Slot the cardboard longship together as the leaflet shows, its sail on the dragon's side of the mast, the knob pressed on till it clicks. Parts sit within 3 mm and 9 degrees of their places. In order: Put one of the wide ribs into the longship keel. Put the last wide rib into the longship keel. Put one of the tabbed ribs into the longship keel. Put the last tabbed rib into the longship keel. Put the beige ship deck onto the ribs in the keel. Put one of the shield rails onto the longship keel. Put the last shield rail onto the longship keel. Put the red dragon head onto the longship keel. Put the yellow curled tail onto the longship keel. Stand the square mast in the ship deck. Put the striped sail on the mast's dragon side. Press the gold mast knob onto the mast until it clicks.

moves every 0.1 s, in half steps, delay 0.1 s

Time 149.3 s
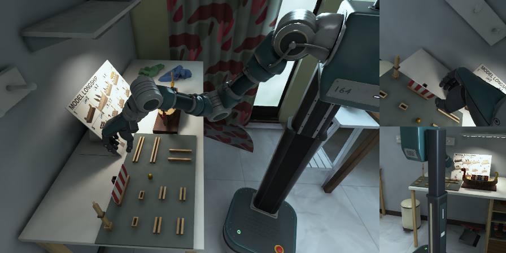C541 R445621355500600499400500502029t515525624i521569626m504569625r488569621l473572609e527612405

R479500392500502502500
R481500392
R481502394
R483506402500502500500
R487514424
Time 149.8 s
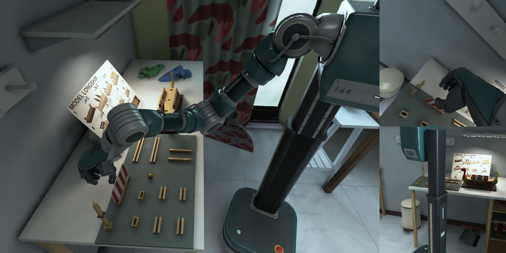C541 R439622328500600500400500504029t515525624i521569626m504569625r488569621l473572609e517609384

R493518448
R498512474
hold
hold
hold
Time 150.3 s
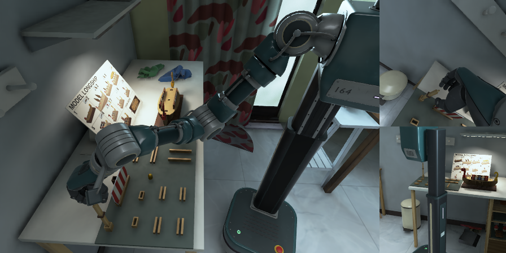C541 R437625318500600500400500505029t515525624i521569626m504569625r488569621l473572609e515607374

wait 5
R504500504
R504500506
hold
hold
hold
